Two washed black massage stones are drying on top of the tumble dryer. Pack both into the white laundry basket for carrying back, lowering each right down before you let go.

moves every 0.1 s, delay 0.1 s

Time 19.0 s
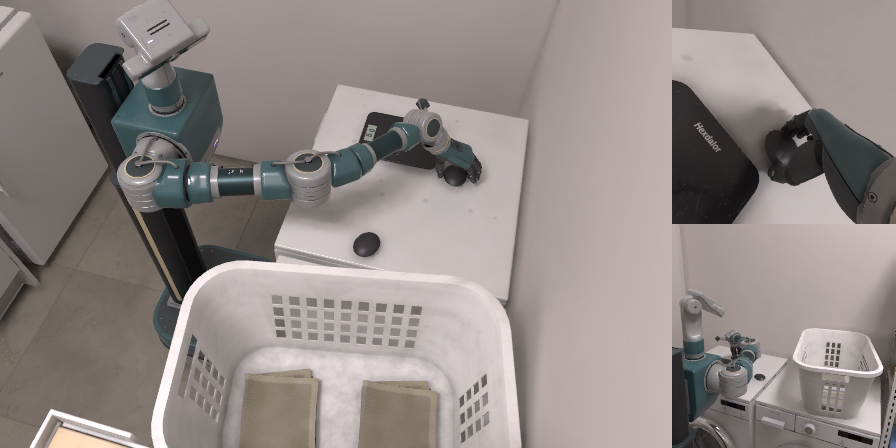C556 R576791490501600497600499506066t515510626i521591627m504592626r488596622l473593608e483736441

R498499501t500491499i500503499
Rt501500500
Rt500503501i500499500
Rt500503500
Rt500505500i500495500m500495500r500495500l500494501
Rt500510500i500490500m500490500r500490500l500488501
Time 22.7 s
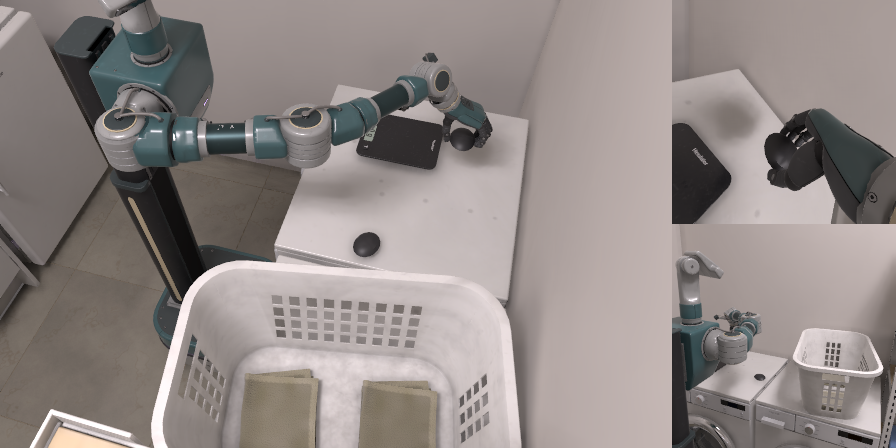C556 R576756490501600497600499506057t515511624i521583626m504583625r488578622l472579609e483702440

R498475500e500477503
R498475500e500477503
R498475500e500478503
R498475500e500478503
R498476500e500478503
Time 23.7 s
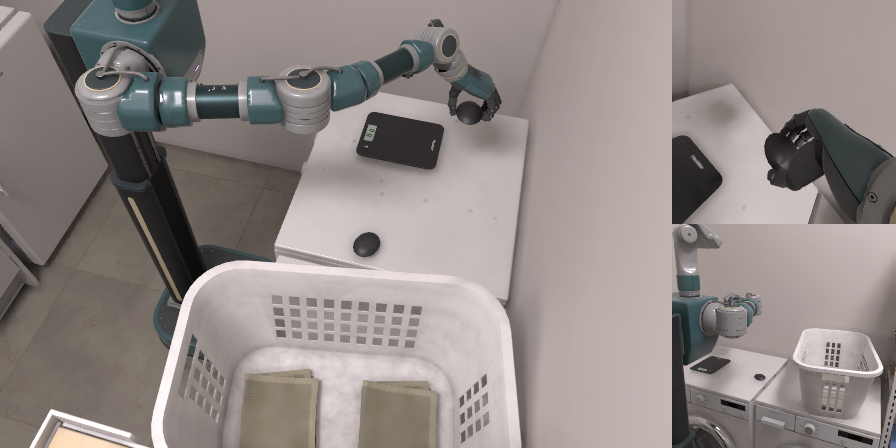C556 R576733490501600497600499506057t515511624i521583626m504583625r488578622l472579609e483679440

hold
hold
hold
R497496496500501500500
R495494489500503500500
R491492478500505500500
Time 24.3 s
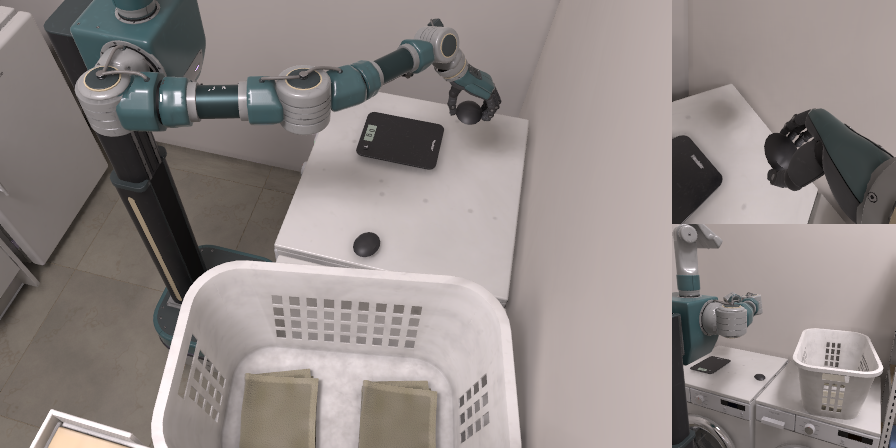C556 R576733489501600498600499505057t515511624i521583626m504583625r488578622l472579609e483678440

R487489469500507500500
R484486459500510500500e497498458
R482483453500511500500e494498455
R482483450500511501500e490494455
R481483449500511501500e488490457
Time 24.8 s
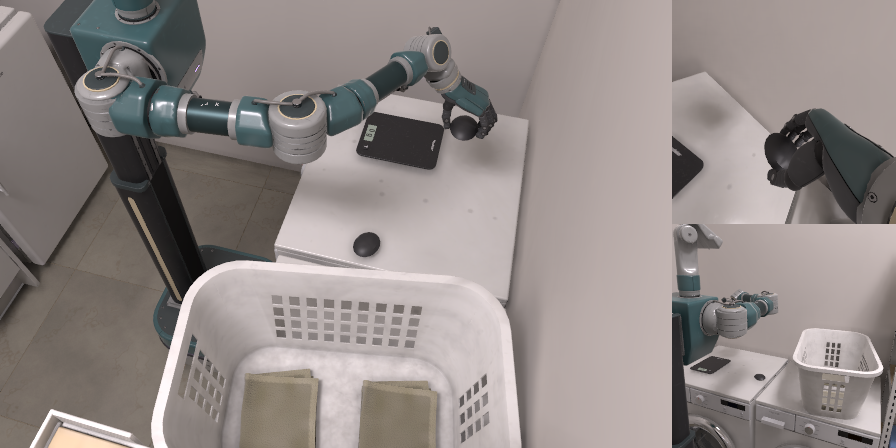C556 R569727470501600498599498489057t515511624i521583626m504583625r488578622l472579609e481675420

R481484450500511501500
R481485450500511500500t501507499m500498500
R482485450499511500500
R482486449499510501500
R483487450500509501500
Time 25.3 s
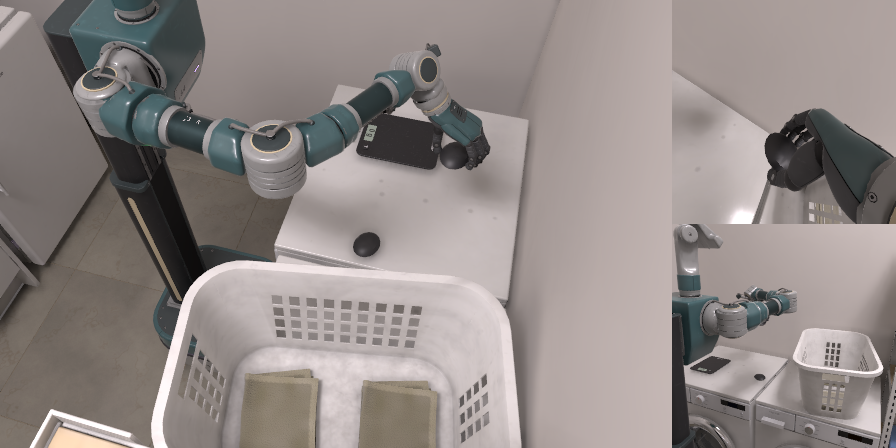C556 R560719443501600497595498470057t515511624i521583626m504584625r488578622l472579609e473670398

R483488449500509501500
R482489449500509501500
R482489449500508501500
R483489449500508500500
R483490449500507500500
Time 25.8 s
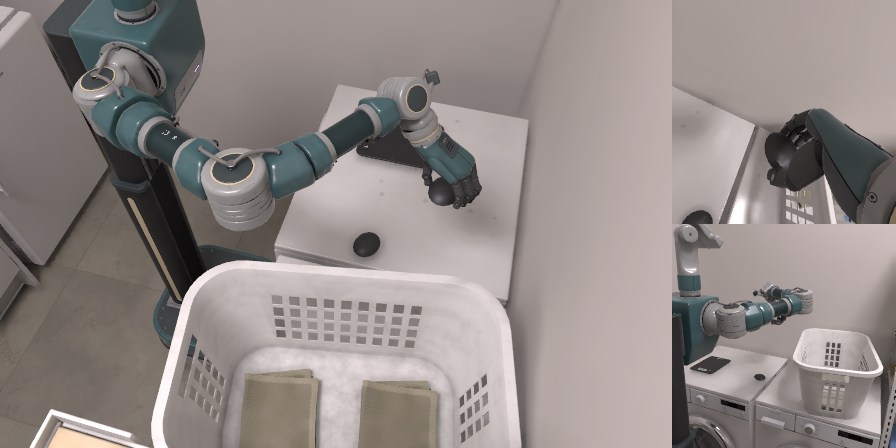C556 R551714415500600498589500455057t515511624i521583626m504584625r488578622l472579609e461667381

R484492449500506500500
R484493448500506501500
R484494448500505501500
R484495448500504501500
R485497448500503500500
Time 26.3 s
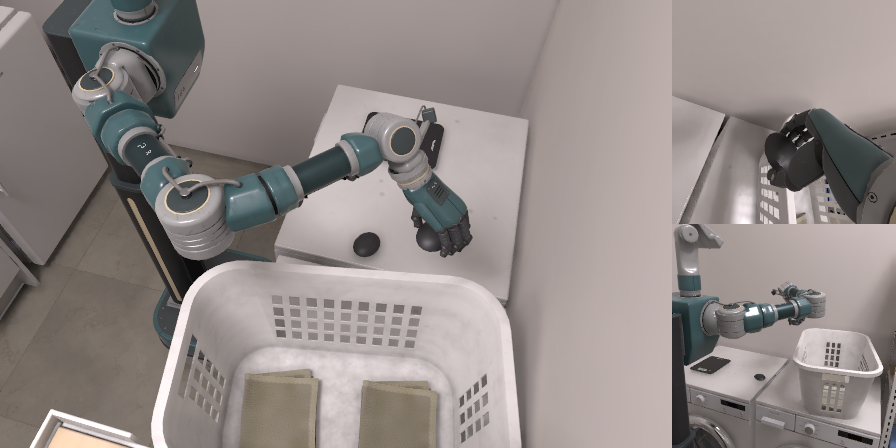C556 R543711388499600499584501446057t515511624i521583626m504584625r488578622l472579609e447667368

R485499447500502500500
R485503447
R486507448500501500500
R486514450
R486521453
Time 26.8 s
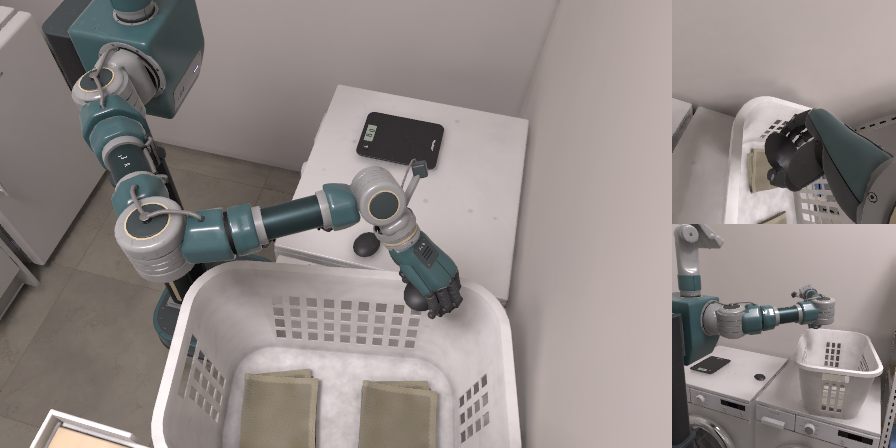C556 R536713359498600500583501444057t515512624i521583626m504584625r488578622l472579609e435669361

R487528456500501501500
R489534460
R490540466
R491544471
R492547477
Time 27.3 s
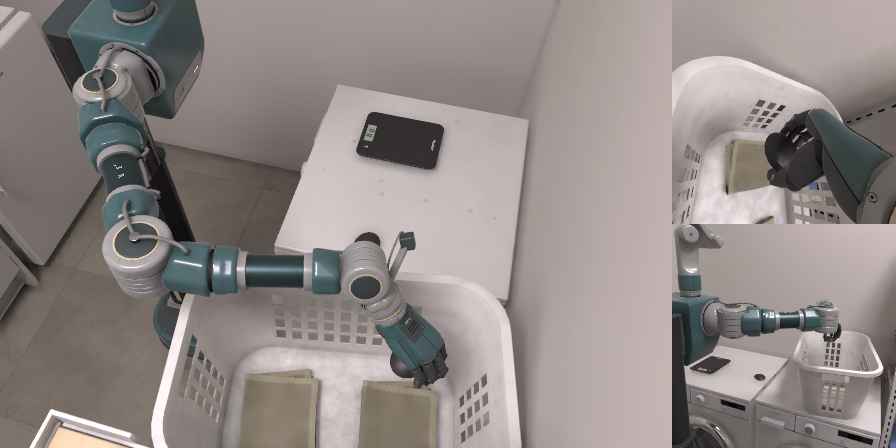C556 R531728339497600500582502443057t515512624i521583626m504584625r488578622l472579609e428676358

R494549482500500499500
R495552487
R496553490e510517506
R496553493e514518507
R497551496500501500500e514521510
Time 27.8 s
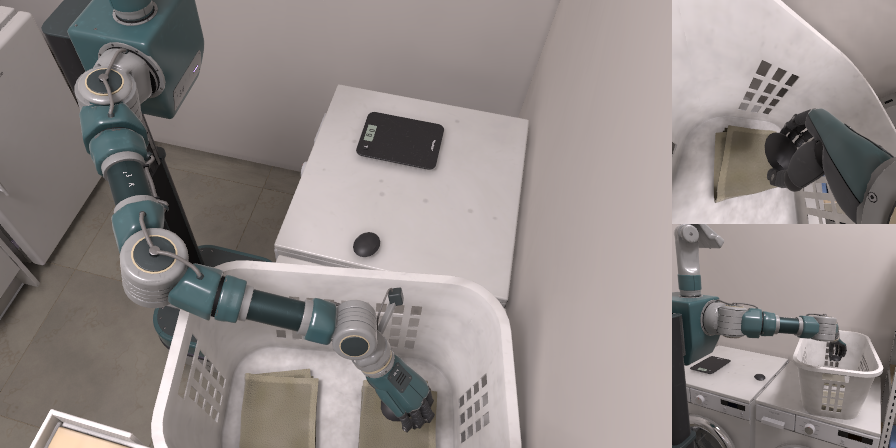C556 R528758329498600501582502443057t515512624i521583626m504584625r488578622l472579609e429686359

R497547498e514524511
R498538500
R498526501
R499515502
R499505502
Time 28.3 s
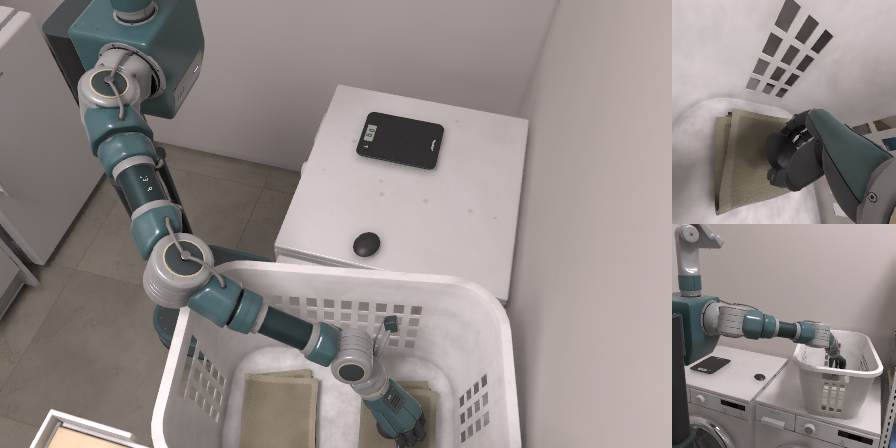C556 R527778327497600501582503442057t515512624i521583626m504584625r488578622l472579609e435695363

hold
Rt499506500i499496499m501497500
R499498502
hold
R499500502
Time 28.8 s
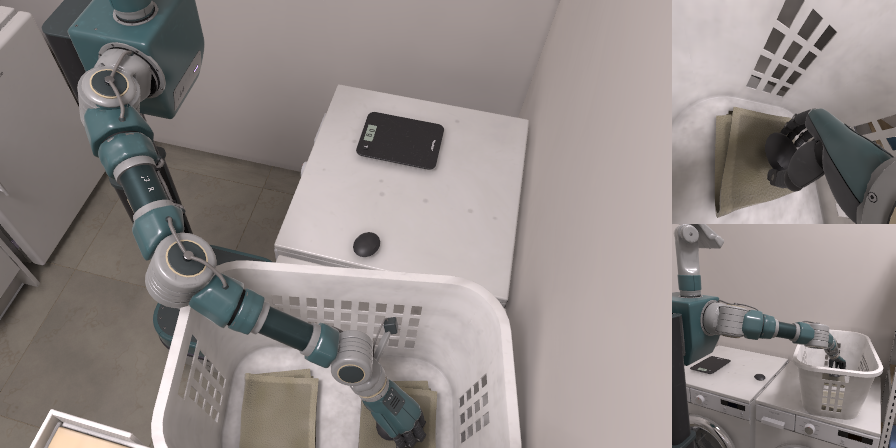C556 R527779327497600501582503442057t515511624i521582625m505583626r488578622l472579609e436696364

R499502502
R499503502
R499503503
R498503503
R498503502
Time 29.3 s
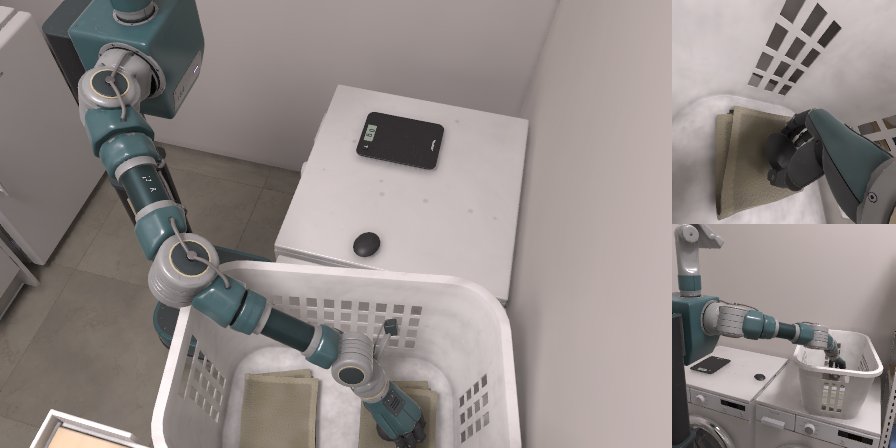C556 R528781327497600501582503442057t515511624i521582625m505583626r488578622l472579609e437697364

R498503501t501507500i500497500
R499503502
R499503502
R499503503
R498503502
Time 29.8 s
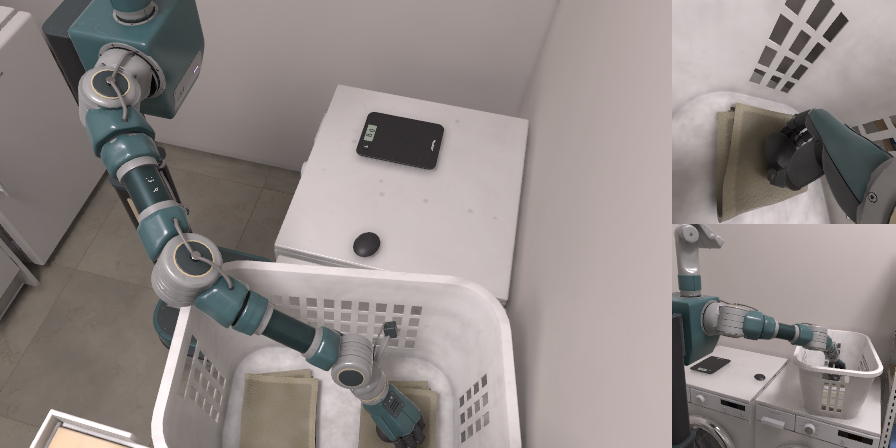C556 R528784327497600501582503442057t515511624i521583625m505583626r488578622l472579609e437699365

R498503502
R498503502i500495500m499496499r500498500l500499500
R499503503
R499503503
R498504502
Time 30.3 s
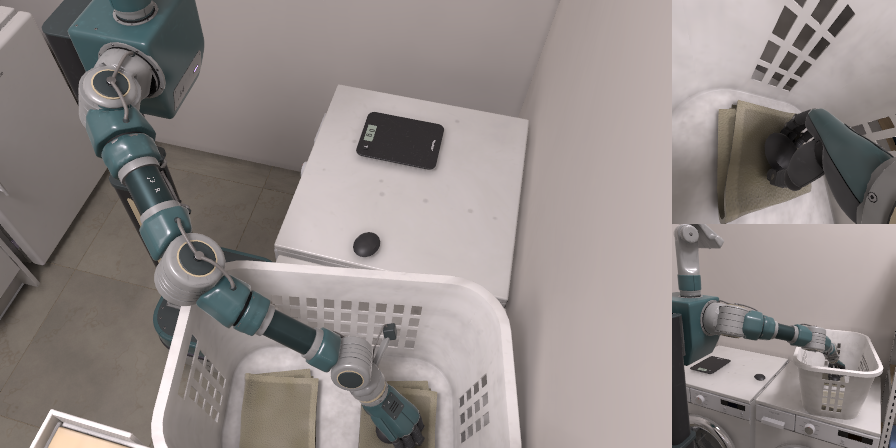C556 R528786327498600501582502442056t515511624i521582625m504583625r487577622l472579609e438700366

R498497502
hold
hold
hold
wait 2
Ri500497500m500498500r500500499
